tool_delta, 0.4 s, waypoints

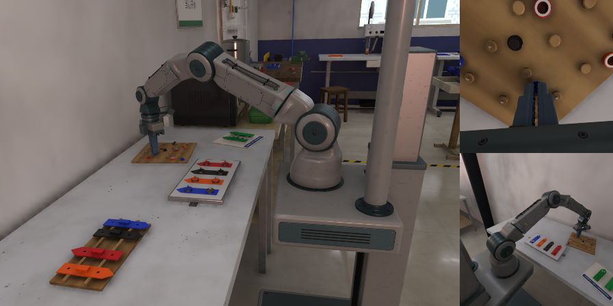R -315 468 1275, 0 100 0, 65 0 -76, 3. Base. Camera 499, -1 36 93, 100 3 0

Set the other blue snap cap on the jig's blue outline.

R494569458500500520497 B500500500
